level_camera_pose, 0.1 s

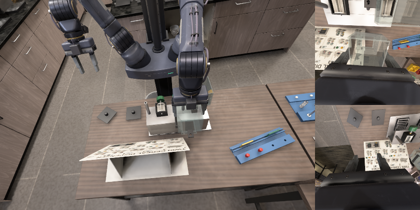R -351 430 498, 2 94 -34, 100 0 6, 56. L 55 524 309, 0 100 -7, 100 0 1, 94. Base. Camera 832, -11 83 55, 99 13 0
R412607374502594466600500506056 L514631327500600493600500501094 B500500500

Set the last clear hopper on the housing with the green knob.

L506627332500600493593497462084
